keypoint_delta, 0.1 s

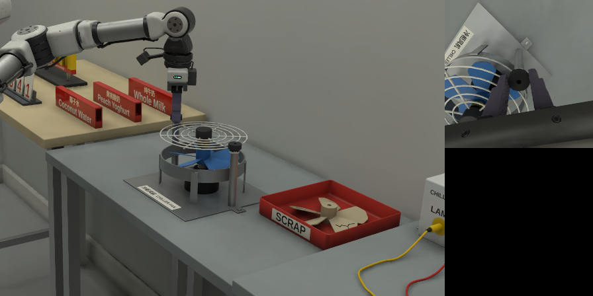R -86 514 1718, 0 100 0, -6 0 100, 29. Camera 667, 2 33 94, 100 -5 0

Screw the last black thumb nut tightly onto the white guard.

R500501500499500485501500515
